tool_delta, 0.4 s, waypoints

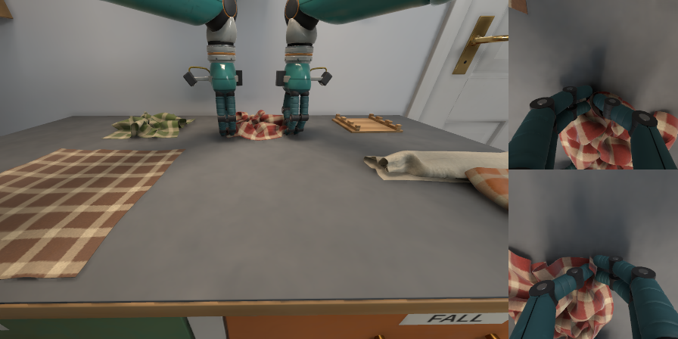R 94 143 460, -1 100 -1, 20 -1 -98, 0, tips 0 -8 142, 12 8 144, -12 9 144. L -69 142 451, 0 100 0, -18 0 98, 1, tips 0 9 143, 12 -9 144, -12 -10 145. Base. Head 0 30. Camera 336, 0 50 87, 100 0 0

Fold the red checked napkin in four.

R499496500500500500500t500517492i500486494m500486494 L499504500500500502499t500481491i500517494m500517493 B500501500 E498499
